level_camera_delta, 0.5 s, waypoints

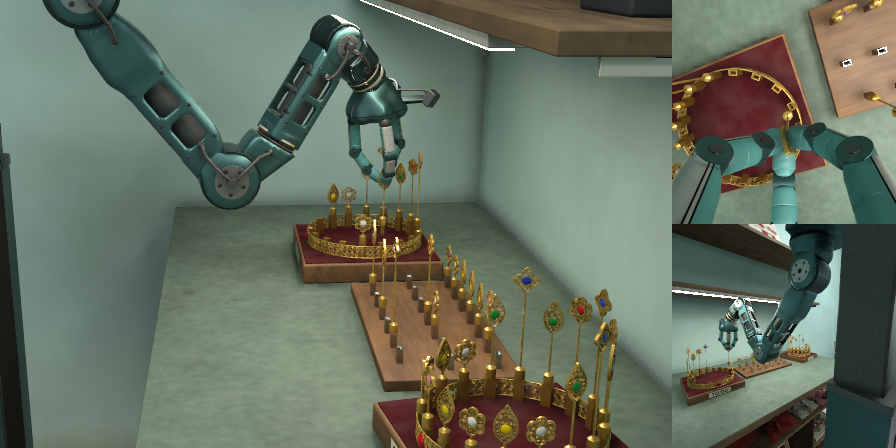R 83 355 1509, 14 99 3, -68 12 -72, 0, tips 0 -7 151, 9 5 152, -6 4 151. Base. Camera 534, 0 28 96, 100 -1 0

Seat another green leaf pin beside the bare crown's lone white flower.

R498508499496500497500t500511494i483491489m513493491 B500500500
